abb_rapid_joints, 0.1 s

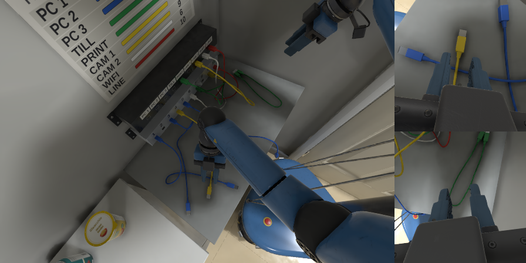R joints 20 -17 140 18 -99 -32, 383 -257 1041, 46 15 -87, 31 -95 0, 28. L joints -19 7 80 -23 -108 130, 404 192 853, -22 47 -86, 91 42 0, 28. Torso joints 789. Base. Camera 308 269 1464, 34 -29 -90, -81 -57 -13
T_ROB_R: MoveAbsJ [20.4,-17.5,140.3,17.6,-98.7,-31.9], vmax, fine, tool0;
T_ROB_R: g_MoveTo 28.2;
T_ROB_L: MoveAbsJ [-19.0,6.7,80.4,-23.2,-108.3,130.4], vmax, fine, tool0;
T_ROB_L: g_MoveTo 27.8;
Set_torso [788.7];
Set_base [0.0,0.0,0.0];

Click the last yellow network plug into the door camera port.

T_ROB_R: MoveAbsJ [20.3,-17.6,140.4,17.5,-98.7,-31.8], vmax, fine, tool0;
T_ROB_L: MoveAbsJ [-17.7,5.1,81.9,-22.6,-106.4,129.8], vmax, fine, tool0;
